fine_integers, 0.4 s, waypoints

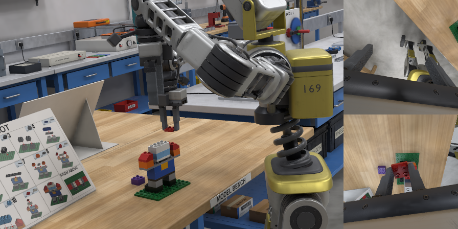R 338 -192 177, 0 0 -100, -93 37 0, 31. L 310 290 380, 0 0 -100, 0 -100 0, 110. Base. Camera 144 1558 628, 10 -97 -23, -99 -9 -8
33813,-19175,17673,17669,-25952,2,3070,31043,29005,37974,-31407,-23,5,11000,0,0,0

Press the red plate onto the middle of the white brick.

36637,-10586,18344,15020,-27617,-22,0,31058,29034,37998,-31416,-21,7,11000,-1,5,3
